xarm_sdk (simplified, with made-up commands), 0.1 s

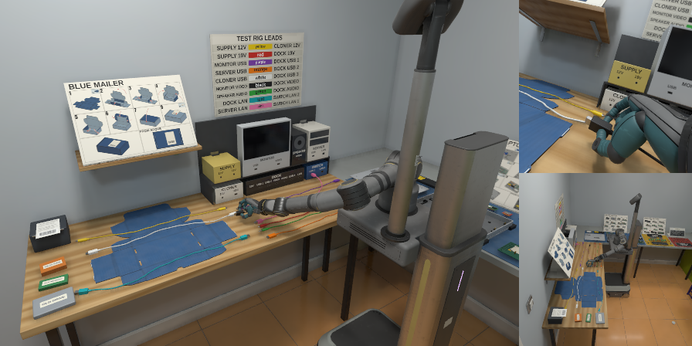R 478 441 34, 43 51 -74, 89 -14 43, 3, tips 15 27 91, 16 47 92, 5 38 53. Base. Camera -615 1004 753, 78 -47 -40, -52 -85 -1
arm.set_servo_cartesian([478.1, 440.8, 34.2, 150.1, -31.3, 97.8])
arm.set_gripper_position(27)
arm.move_thumb(14.8, 27.2, 90.7)
arm.move_index(15.9, 47.2, 92.0)
arm.move_middle(5.3, 37.6, 52.9)
base.move(0.0, 0.0, 0.0)

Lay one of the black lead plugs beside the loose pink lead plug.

arm.set_servo_cartesian([477.5, 445.1, 14.7, 151.6, -31.1, 97.1])
arm.set_gripper_position(0)
arm.move_thumb(16.9, 42.2, 82.6)
arm.move_index(18.3, 33.6, 82.4)
arm.move_middle(5.3, 38.0, 52.3)
base.move(0.0, -0.1, 0.0)
